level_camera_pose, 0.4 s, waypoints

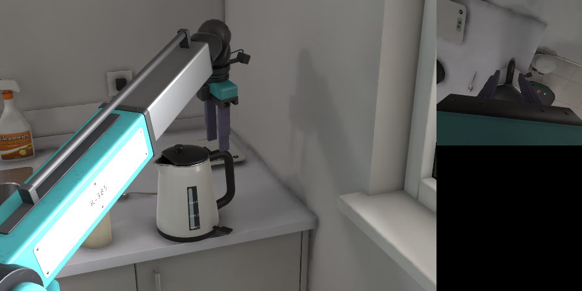R -14 540 1326, 1 99 12, 48 10 -87, 52. Camera 756, -1 38 92, 100 2 0
R497635581501599512548510413052

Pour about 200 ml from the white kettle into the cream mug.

R495650581497600504548505412052
